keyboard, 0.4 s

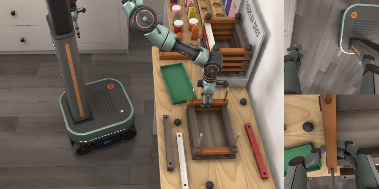R 283 1156 922, 0 100 -2, 3 -2 -100, 21, tips 0 -21 145, 12 18 147, -12 18 146. L -412 1366 1677, 0 100 0, 37 0 -93, 126, tips 0 75 145, 12 -74 147, -12 -74 147. Base. Camera 2044, 1 77 64, 100 -1 0

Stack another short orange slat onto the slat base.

R> a2 r15 w4 q2 z14 thumb 0 -7 0 index 0 8 0 middle 0 8 0
